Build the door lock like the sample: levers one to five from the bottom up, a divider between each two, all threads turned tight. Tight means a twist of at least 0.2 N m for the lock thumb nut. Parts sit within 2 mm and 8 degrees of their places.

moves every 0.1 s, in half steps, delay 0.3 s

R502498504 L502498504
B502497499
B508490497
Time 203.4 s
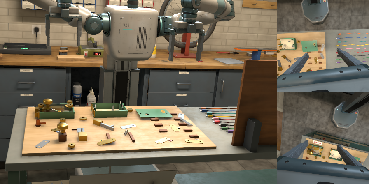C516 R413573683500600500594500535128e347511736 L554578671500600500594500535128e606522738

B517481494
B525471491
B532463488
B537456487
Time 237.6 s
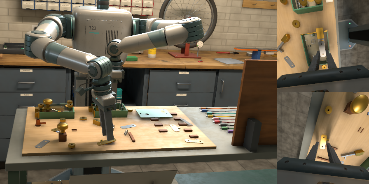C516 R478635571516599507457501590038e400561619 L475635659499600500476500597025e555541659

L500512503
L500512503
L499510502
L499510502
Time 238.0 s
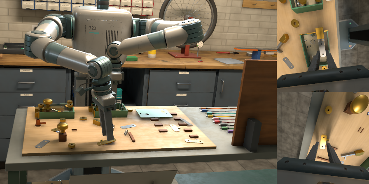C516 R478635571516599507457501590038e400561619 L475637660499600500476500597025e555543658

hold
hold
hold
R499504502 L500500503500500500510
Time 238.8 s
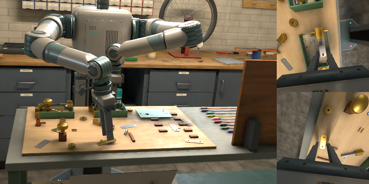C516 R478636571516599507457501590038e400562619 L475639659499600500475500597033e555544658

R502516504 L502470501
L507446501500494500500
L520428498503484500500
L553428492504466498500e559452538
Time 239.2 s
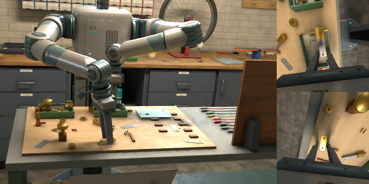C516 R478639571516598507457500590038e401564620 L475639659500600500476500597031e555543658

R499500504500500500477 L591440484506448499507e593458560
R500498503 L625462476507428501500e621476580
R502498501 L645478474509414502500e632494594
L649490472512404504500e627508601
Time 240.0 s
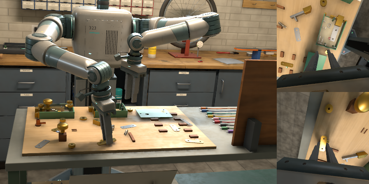C516 R478640571516598508457500590025e401564620 L502625654496600505427494568038e584535679

R497484503 L640498470506400508500e578520604
R499476502 L643502470505400509500e571518606
R499474502 L643506467504404508500
R497482503 L633516469502416507500
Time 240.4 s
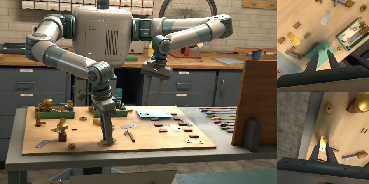C516 R478640571516598507457500590025e401564620 L524625649489599507402488517038e599539697

L618524472501430506500
L589536479499446504500
R497496500 L559544484500460503500
L533540491499476502500
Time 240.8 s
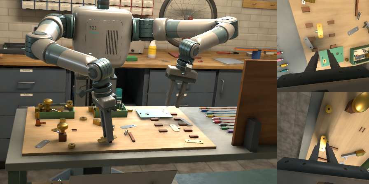C516 R478636571516598507457500590025e400562619 L547626644481598502407483466038e608542712

L514532496
L503518500498494499500
hold
R497498503
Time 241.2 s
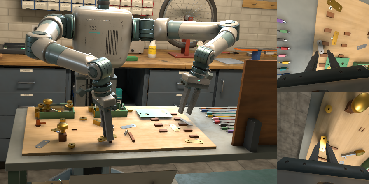C516 R478636571516598507457500590025e400562620 L557633641479598497418481447038e610546716

hold
hold
hold
hold
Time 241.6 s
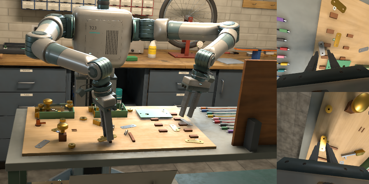C516 R478636571516598507457500590025e400562619 L558635641479598497418481446038e610547716

R496498502 L496496502
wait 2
R495486506499492502500
R496472515499482502500
R493456538499462502500
R490450566497442503500
R485454594497422503500
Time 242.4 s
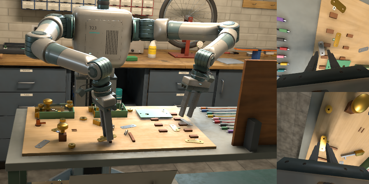C516 R478634572515599508452500588025e400561619 L557635641479598497418481446038e610547716

R483466610496408505500
R482478614498400506500
R482486611496396505500
R484494608497394503500
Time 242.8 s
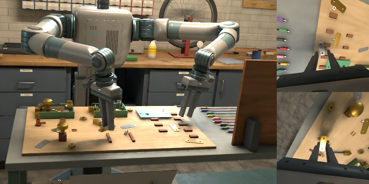C516 R477628584510599510425501566025e395557619 L557634641479598497418481446038e610547716

R485498604496394502500e490494500
R485498601497396500500e492490501 L497498500
R485498598496396499500e494492501 Le496498492
R486498597496396499500
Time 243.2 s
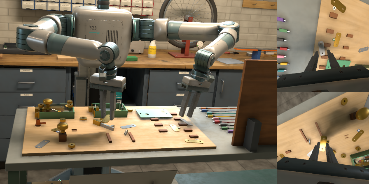C516 R474627601502599511401500514025e391555619 L557635641479598497418481446038e610547716

R487498595496396499500
R487498595496396499500
R489500596497396497500
R489498599497396495500
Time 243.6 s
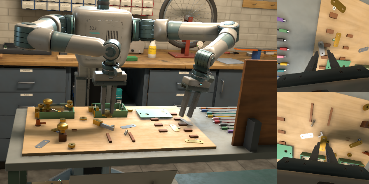C516 R472627616497600507410500457025e390553619 L557635641479598497418481446038e610546716

R489498602499396494500
R488498606499398494500
R488500609499400494500e508502499
R488502609499406494500e514500501
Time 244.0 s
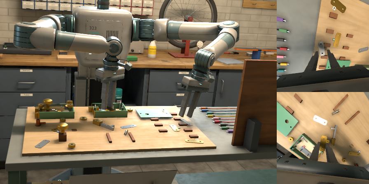C516 R471627632496600502448500415025e389553619 L557635641479598497418481446038e610546716

R491506603501416496500
R491516591501430496500
R493520572503446497500
R495526547501466498500
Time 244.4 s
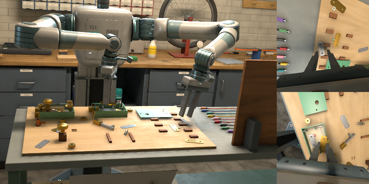C516 R469627649499600499499499400025e391554619 L557635641479598497418481446038e610547716

R494524526501482498500
R497516510
hold
hold
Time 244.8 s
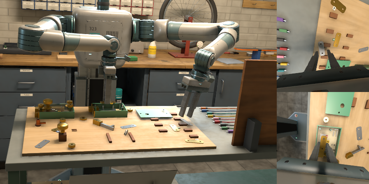C516 R469632658500600500523500403025e394557619 L557635641479598497418481446038e610547716

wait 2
R499502502
R500506503499500502500
R502510501
R500510503
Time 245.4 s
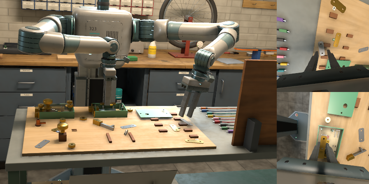C516 R469632658500600500524500403025e394558619 L557635641479598497418481446038e610547716

R499512502
R499512502
R497512500
R499514502
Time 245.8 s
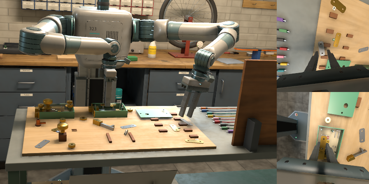C516 R469634658499600500524500403025e395559619 L557635641479598497418481446038e610547716

R497512503
R497512503
R497512503
R497514500
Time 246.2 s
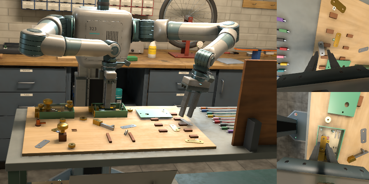C516 R469636658499600500524500403025e395561619 L557635641479598497418481446038e610547716

hold
R497506500
hold
hold
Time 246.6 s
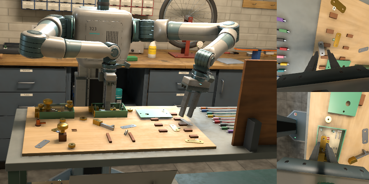C516 R469639658499600500524500403025e395562619 L557635641479598497418481446038e610547716

R499500502500500500510 L500506503
R499500502500500500505 L502514501503500500500
L500522503
R499496502 L496526502
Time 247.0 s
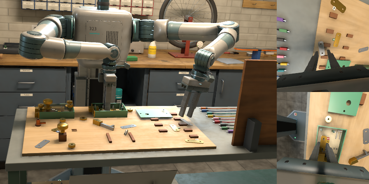C516 R469639658500600500524500403030e395562619 L557635641479598497418481446038e610547716

R497484500 L495524503
R497468500 L493518502
R494438495500496500500 L496510502
R490412487500492500500
